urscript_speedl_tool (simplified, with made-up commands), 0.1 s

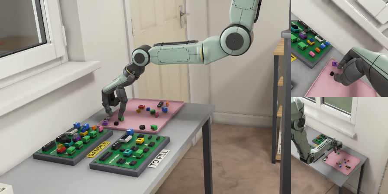R -163 523 1388, -3 100 1, -93 -4 37, 9, tips 20 36 149, 21 76 150, 8 52 89, -13 48 80. Camera 576, -3 32 95, 100 9 0

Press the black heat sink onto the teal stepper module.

speedl(in_tool([0.015, -0.009, 0.067, 0.01, 0.00, 0.33]), a=5)
rq_move(235)
set_thumb([0.000, 0.000, 0.000])
set_index([0.000, 0.000, 0.000])
set_middle([0.000, 0.000, 0.000])
set_ring([0.000, 0.000, 0.000])
